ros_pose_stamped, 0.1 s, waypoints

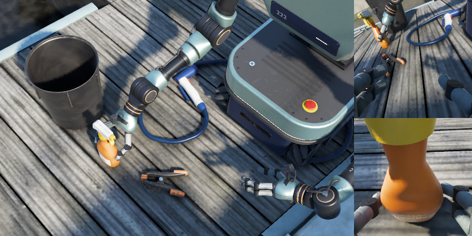R 643 -300 72, 77 3 -63, 3 -100 0, 77, tips 0 -49 146, 12 45 146, -12 45 146. L 408 131 149, 15 -89 -42, -92 3 -40, 72, tips 0 45 145, 12 -44 146, -12 -43 146. Camera 980 348 1388, -38 -37 -85, -71 71 1
right_pose: {position: {x: 0.6434, y: -0.3003, z: 0.0717}, orientation: {x: -0.903, y: -0.014, z: -0.429, w: 0.009}}
right_gripper: {position: 0.0767}
right_thumb: {thumb_x: 0.0000, thumb_y: -0.0487, thumb_z: 0.1455}
right_index: {index_x: 0.0115, index_y: 0.0452, index_z: 0.1463}
right_middle: {middle_x: -0.0115, middle_y: 0.0451, middle_z: 0.1464}
left_pose: {position: {x: 0.4084, y: 0.1306, z: 0.1493}, orientation: {x: 0.505, y: -0.675, z: 0.478, w: 0.246}}
left_gripper: {position: 0.0716}
left_thumb: {thumb_x: 0.0000, thumb_y: 0.0451, thumb_z: 0.1453}
left_index: {index_x: 0.0115, index_y: -0.0439, index_z: 0.1464}
left_middle: {middle_x: -0.0115, middle_y: -0.0435, middle_z: 0.1462}

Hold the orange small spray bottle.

right_pose: {position: {x: 0.6434, y: -0.3003, z: 0.0716}, orientation: {x: -0.903, y: -0.014, z: -0.429, w: 0.008}}
right_gripper: {position: 0.0580}
right_thumb: {thumb_x: 0.0000, thumb_y: -0.0249, thumb_z: 0.1425}
right_index: {index_x: 0.0115, index_y: 0.0259, index_z: 0.1444}
right_middle: {middle_x: -0.0115, middle_y: 0.0258, middle_z: 0.1444}
left_pose: {position: {x: 0.4085, y: 0.1306, z: 0.1492}, orientation: {x: 0.505, y: -0.675, z: 0.478, w: 0.246}}
left_gripper: {position: 0.0723}
left_thumb: {thumb_x: 0.0000, thumb_y: 0.0445, thumb_z: 0.1453}
left_index: {index_x: 0.0115, index_y: -0.0434, index_z: 0.1464}
left_middle: {middle_x: -0.0115, middle_y: -0.0438, middle_z: 0.1462}
